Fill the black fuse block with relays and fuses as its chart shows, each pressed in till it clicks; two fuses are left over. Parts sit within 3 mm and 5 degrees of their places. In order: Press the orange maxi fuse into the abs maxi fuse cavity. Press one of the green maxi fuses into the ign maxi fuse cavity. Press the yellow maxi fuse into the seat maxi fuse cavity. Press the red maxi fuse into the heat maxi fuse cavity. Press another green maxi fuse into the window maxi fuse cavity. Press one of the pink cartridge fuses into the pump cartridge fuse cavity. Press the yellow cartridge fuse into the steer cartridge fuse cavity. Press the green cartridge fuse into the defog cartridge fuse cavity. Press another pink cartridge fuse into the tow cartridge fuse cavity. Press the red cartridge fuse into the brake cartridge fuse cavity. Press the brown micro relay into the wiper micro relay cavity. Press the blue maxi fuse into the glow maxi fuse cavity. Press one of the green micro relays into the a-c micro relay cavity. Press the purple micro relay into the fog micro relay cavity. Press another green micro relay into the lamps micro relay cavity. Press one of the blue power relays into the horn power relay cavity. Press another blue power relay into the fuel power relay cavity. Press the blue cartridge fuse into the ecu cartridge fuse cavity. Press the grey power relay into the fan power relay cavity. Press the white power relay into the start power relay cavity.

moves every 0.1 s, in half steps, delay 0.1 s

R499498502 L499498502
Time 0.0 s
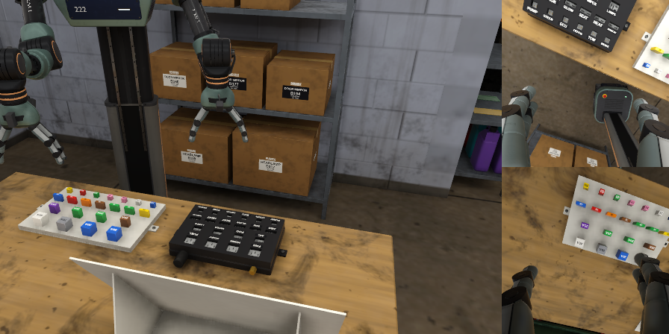C528 R364616474500600500600500509126t500425646i512574647m488574647e346570550 L479616509500600500400500490126t500575645i512426647m488426647e470583584

B500502500
B502507501
B504514502
B505522503
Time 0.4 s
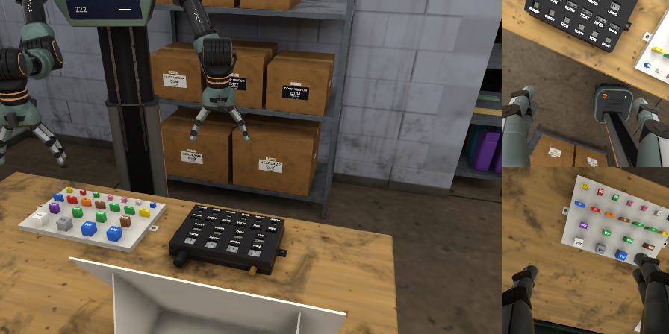C528 R365616473500600500600500510126t500425646i512574647m488574647e347570550 L480615509500600500400500490126t500575645i512426647m488426647e472583584

B507529505
B508536506
B510542506
B511547507
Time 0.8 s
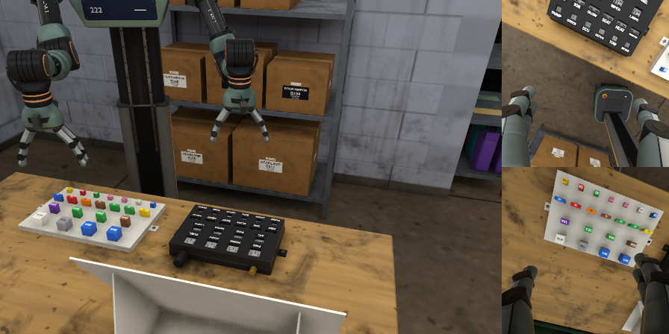C528 R382616471500600500599500511126t500425646i512574647m488574647e361570548 L496616509500600500401500489126t500575645i512426647m488426647e484583584

B512552508
B513557509
B514561509
B515563509
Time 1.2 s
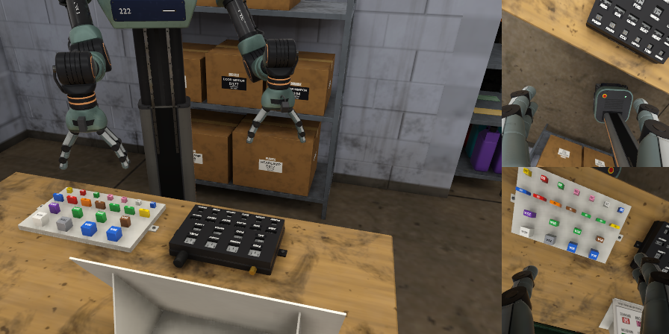C528 R410616468500600500599500514126t500425646i512574647m488574647e386570545 L523615509500600500401500486126t500575645i512426647m488426647e509583583

B515566510
B516568511
B516569511
B516571511
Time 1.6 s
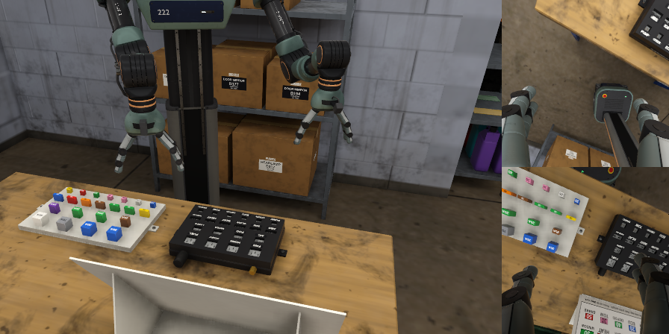C528 R445616466500600500599500517126t500425646i512574647m488574647e417570541 L557616510500600500401500483126t500575645i512426647m488426647e539583584

B516568510
B516568510
B515565510
R492498502 B514564510
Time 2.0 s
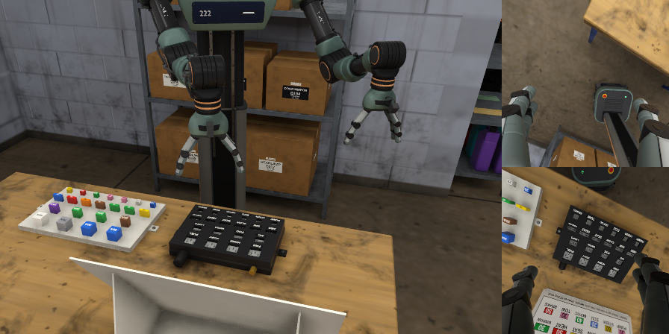C528 R481616464499600500598500520126t500425646i512574647m488574647e451570539 L592616512500600500402500480126t500575645i512426647m488426647e571583585

B514560509
B513554508
B512551508
B510546507
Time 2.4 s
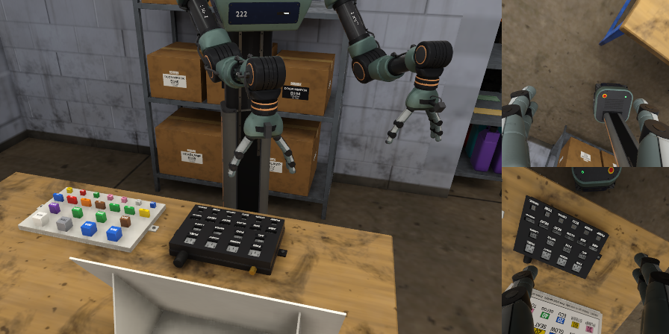C528 R511616464499600500597501522126t500425646i512574647m488574647e480570537 L621616514500600500403500477126t500575645i512426647m488426647e599583587

B509540506
B508533505
B507526504
B505519503
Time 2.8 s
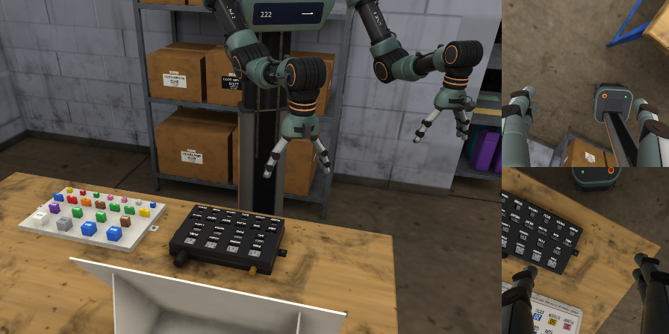C528 R531615464499600500597501524126t500425646i512574647m488574647e500570537 L640616516500600500403500476126t500575645i512426647m488426647e618584589

B503513502
hold
hold
hold
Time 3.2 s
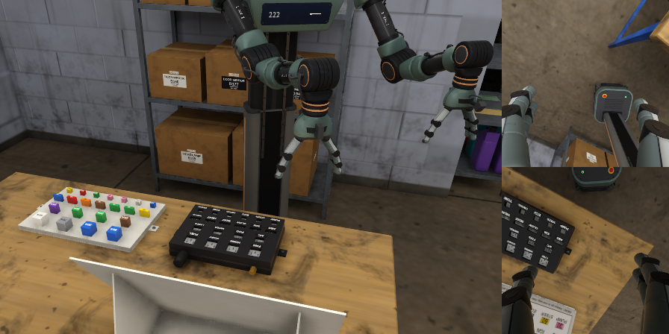C528 R536616464499600500597501525126t500425646i512574647m488574647e507570537 L645616517500600500403500475126t500575645i512426647m488426647e624584589

hold
hold
hold
L501498502
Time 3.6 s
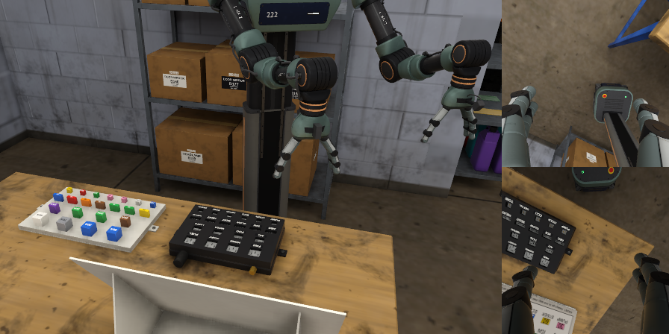C528 R535616464500600500597500525126t500425646i512574647m488574647e507570537 L644616517500600500403500475126t500575645i512426647m488426647e624583589

hold
hold
hold
R485502505500508500500t500503500i500497500m500497500
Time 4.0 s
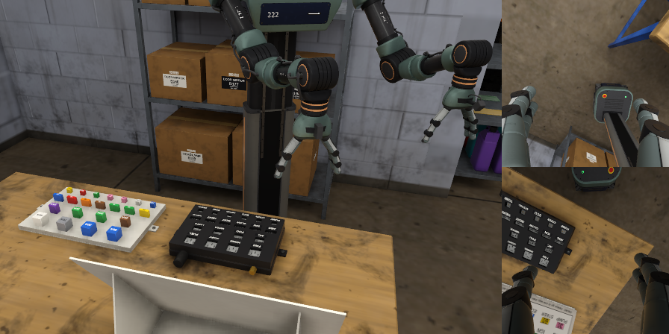C528 R536616464500600500597500525126t500425646i512574647m488574647e507570537 L644616517500600500403500475126t500575645i512426647m488426647e624583589

R471506507500516500500t500512500i500489500m500489500
R449512511499520498500i500488500m500488500
R432516516498520499500t500510499i500489499m500489499
R420516518498522499500t500507499i500490499m500490499
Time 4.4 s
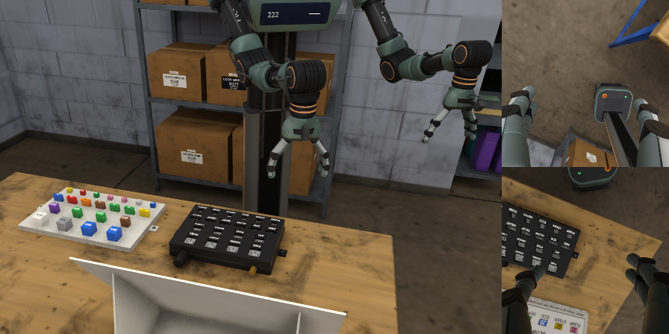C528 R528618465500600500599500513109t500436646i512562647m488562647e503574539 L644616517500600500403500475126t500575645i512426647m488426647e624583589

R414516520500524500500t500506500i500489500m500489500
R412518518500526500500t500506500i500488500m500488500
R413518518499528498500t500506500i500487500m500487500
R416514519499528498500t500508500i500488500m500488500
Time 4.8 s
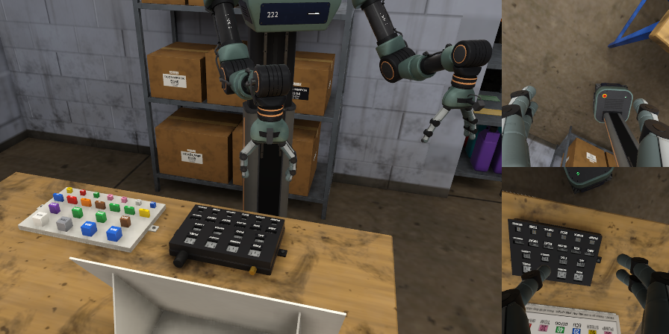C528 R510622469501600499600499494087t500444646i512548647m488548647e491582544 L644615517500600500403500475126t500575645i512426647m488426647e624583589

R414514520500528500500t500508500i500488500m500488500
R416514519500530500500t500509500i500488500m500488500
R412514518499532498500t500509500i500488500m500488500
R415512517499532498500t500509500i500488500m500488500
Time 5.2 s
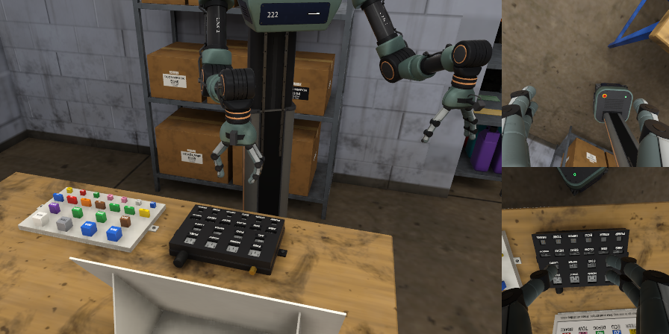C528 R492625473501600498596498472063t500454646i512534647m488534647e475587548 L644616517500600500403500475126t500575645i512426647m488426647e624583589

R414514520500532500500t500511500i500488500m500488500
R414514520498534501500t500512500i500495500m500495500
R414514520498534499500t500512500i500495500m500495500
R416512519498534499500t500512500i500497500m500497500
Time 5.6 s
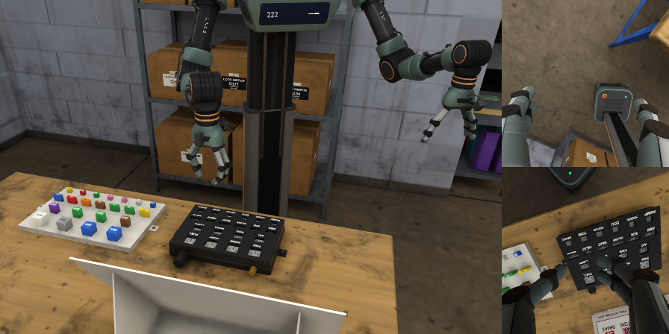C528 R473628476501600497586498449038t500467646i512523647m488523647e457588553 L644615517500600500403500475126t500575645i512426647m488426647e624583589

R414512520499534498500t500503499i500497499m500497499
R414514520499536498500t500513495i500488496m500488496
R416514519499536498500t500503500i500499500m500499500
R416514519498534499500t500513497i500492498m500492498
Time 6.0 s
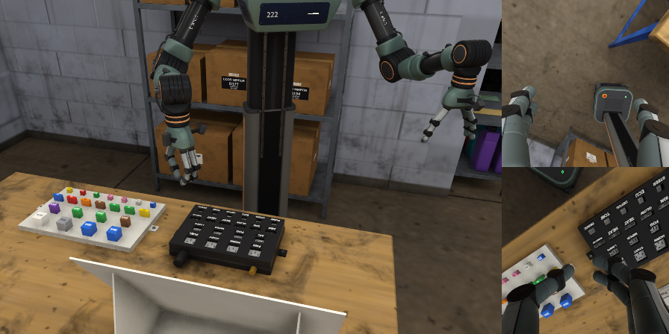C528 R454632480501600496569496428019t500479643i512515645m488515645e438583559 L644615517500600500403500475126t500575645i512426647m488426647e624583589

R414514520498534499500t500498502i500505502m500505502
R414514520499534498500t500498502
R416514519499534498500
R416514519498534501500
